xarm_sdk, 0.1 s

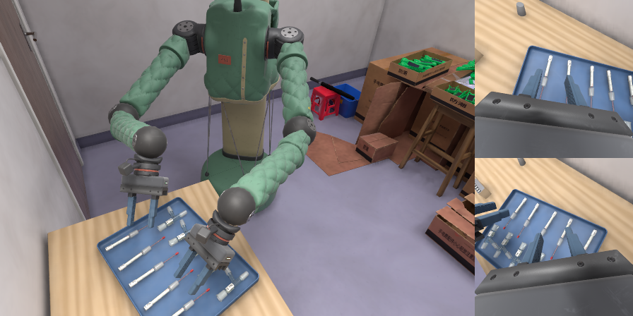R 1090 -57 123, 70 4 -72, 6 -100 0, 44. L 1203 100 86, 61 -44 -65, -59 -81 0, 45. Camera 1546 286 762, -76 -15 -64, -19 98 0
right.set_servo_cartesian([1089.8, -57.0, 123.4, -179.7, -44.2, 3.0])
right.set_gripper_position(342)
left.set_servo_cartesian([1203.1, 100.1, 86.0, -180.0, -49.2, -36.0])
left.set_gripper_position(350)

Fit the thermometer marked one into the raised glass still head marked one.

right.set_servo_cartesian([1089.8, -57.0, 123.3, -179.7, -44.2, 2.9])
left.set_servo_cartesian([1202.9, 90.7, 80.6, -178.7, -47.8, -36.9])
left.set_gripper_position(280)
